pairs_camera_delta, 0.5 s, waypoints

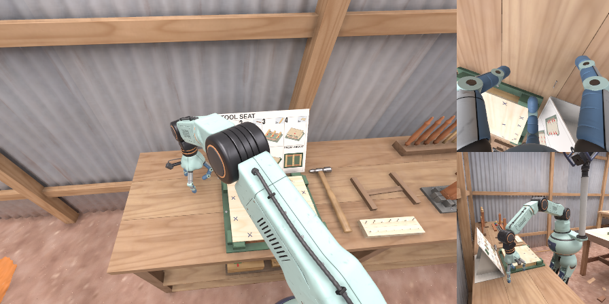R -126 122 835, 11 81 58, 20 -59 78, 89, tips 0 -50 147, 71 41 147, -22 13 133. Base. Head -5 48. Camera 1564, 0 -67 -74

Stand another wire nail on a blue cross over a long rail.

position x=-4 y=-6 z=+7 rotation rx=+3.8 ry=-17.0 rz=-11.9 grip=-18 thumb thumb_x=+0 thumb_y=+19 thumb_z=-13 index index_x=+0 index_y=+0 index_z=+0 middle middle_x=+9 middle_y=-5 middle_z=+0 | base forward=+0 left=+0 turn_left=+0.0
